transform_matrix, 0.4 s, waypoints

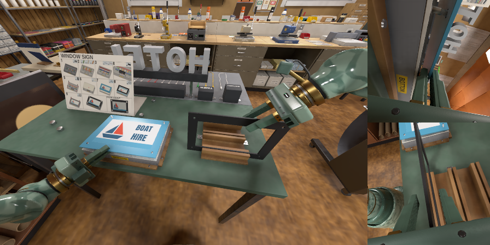R 445 -196 194, 10 64 -76, 99 -15 0, 36. L 435 287 62, 80 -60 -4, 4 0 100, 6. Base. Head 0 44. Camera 181 0 449, 72 0 -70, 0 -100 0
right matrix: 0.118 0.988 0.097 0.445 0.755 -0.153 0.638 -0.196 0.645 -0.002 -0.764 0.194; gripper: 0.036
left matrix: 0.595 0.043 0.803 0.435 0.804 -0.004 -0.595 0.287 -0.023 0.999 -0.037 0.062; gripper: 0.006
base: 0.000 0.000 0.000
head: 0.001 0.768

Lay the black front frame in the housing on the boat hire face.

right matrix: 0.123 0.987 0.105 0.445 0.754 -0.162 0.637 -0.196 0.646 0.001 -0.764 0.195; gripper: 0.000
left matrix: 0.596 0.036 0.802 0.435 0.802 -0.003 -0.597 0.287 -0.019 0.999 -0.030 0.063; gripper: 0.018
